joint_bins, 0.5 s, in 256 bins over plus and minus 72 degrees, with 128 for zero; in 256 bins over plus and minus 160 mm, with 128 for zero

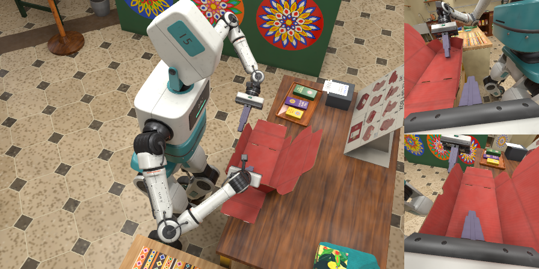R joints 33 41 -44 118 -99 69 -37, 380 -20 860, 1 73 -68, 100 -1 1, 0. L joints 60 91 -96 125 -35 44 -103, 270 172 865, -1 -88 -48, -100 1 0, 0. Torso joints 328. Base. Camera 544 -918 2233, -25 57 -78, 93 37 -2

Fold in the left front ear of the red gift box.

128 128 128 128 128 128 128 0 132 123 134 119 130 135 134 0 128 128 128 128
